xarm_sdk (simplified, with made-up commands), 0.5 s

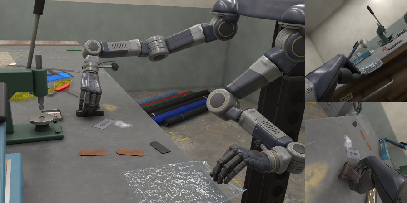R 672 -144 21, 24 1 -97, -5 100 0, 36, tips 15 20 124, 21 71 126, 4 71 125, -12 71 122, -28 73 109. L 431 374 6, 78 -7 -62, -62 5 -79, 0, tips 15 -41 125, 22 -51 126, 4 -50 125, -12 -47 122, -27 -49 109. Camera 888 1002 463, -36 -87 -32, -93 36 6
right.set_servo_cartesian([672.0, -143.6, 21.2, 179.9, 14.0, -177.1])
right.set_gripper_position(315)
right.move_thumb(15.2, 20.3, 124.1)
right.move_index(20.9, 70.8, 125.5)
right.move_middle(4.3, 71.0, 125.4)
right.move_ring(-12.4, 71.5, 121.8)
right.move_little(-27.7, 73.4, 109.3)
left.set_servo_cartesian([431.2, 373.6, 6.4, -128.2, -0.2, -95.0])
left.set_gripper_position(0)
left.move_thumb(14.6, -41.4, 125.5)
left.move_index(21.6, -50.6, 125.6)
left.move_middle(3.9, -50.0, 124.9)
left.move_ring(-12.4, -47.2, 121.9)
left.move_little(-27.1, -49.0, 109.4)

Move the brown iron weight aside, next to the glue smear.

right.set_servo_cartesian([671.9, -143.7, 21.1, 179.9, 14.0, -177.1])
right.set_gripper_position(143)
right.move_thumb(18.1, 55.4, 112.3)
right.move_index(19.9, 50.9, 119.7)
right.move_middle(4.8, 60.5, 121.5)
right.move_ring(-12.4, 62.4, 119.9)
right.move_little(-27.7, 66.9, 109.3)
left.move_thumb(16.6, -56.5, 120.5)
left.move_index(20.4, -43.0, 122.9)
left.move_middle(4.1, -47.3, 123.4)
left.move_ring(-12.4, -47.1, 121.9)
left.move_little(-27.0, -48.9, 109.4)
